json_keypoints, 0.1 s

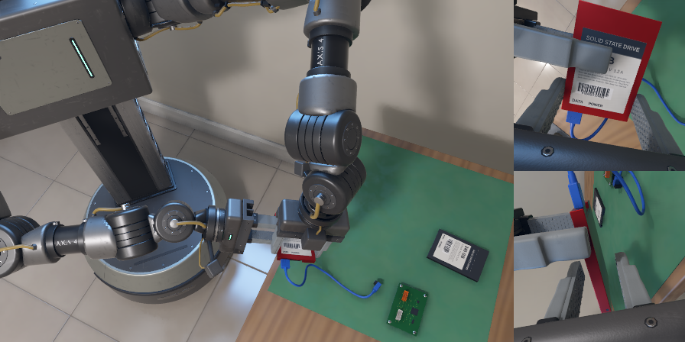R 523 336 896, 34 90 -27, 9 -31 -95, 34. L 565 339 909, 1 -28 -96, 34 90 -26, 69. Camera 849 222 1674, -52 12 -85, 33 94 -7
{"right": {"points": [482.6, 227.5, 927.7, 520.8, 344.2, 921.4, 525.7, 327.3, 870.2]}, "left": {"points": [564.3, 373.1, 1024.4, 580.2, 379.4, 897.6, 550.4, 298.9, 921.1]}}

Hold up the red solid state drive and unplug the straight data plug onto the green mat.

{"right": {"points": [482.5, 227.4, 927.9, 522.3, 339.2, 906.9, 524.4, 332.1, 885.4]}, "left": {"points": [564.3, 373.1, 1024.7, 577.3, 371.6, 900.1, 553.2, 306.7, 919.1]}}
